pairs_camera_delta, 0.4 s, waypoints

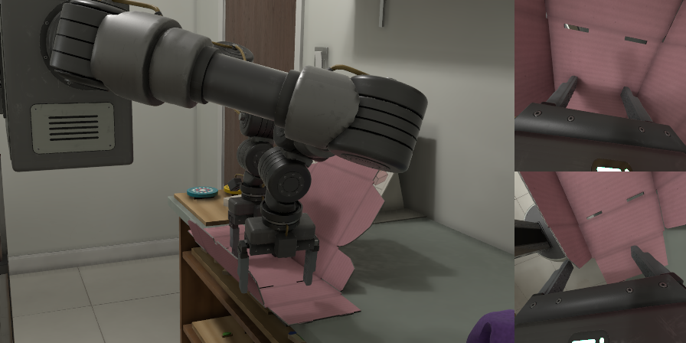R 33 191 1065, -5 90 43, 97 -7 25, 106. L -4 174 1298, -2 98 22, 93 -6 36, 80. Camera 1264, 2 -98 -22

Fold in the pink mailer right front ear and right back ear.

R: position x=+45 y=-7 z=+34 rotation rx=+3.8 ry=+8.8 rz=+2.3 grip=+2 | L: position x=-1 y=+7 z=+1 rotation rx=-0.2 ry=+0.0 rz=-0.4
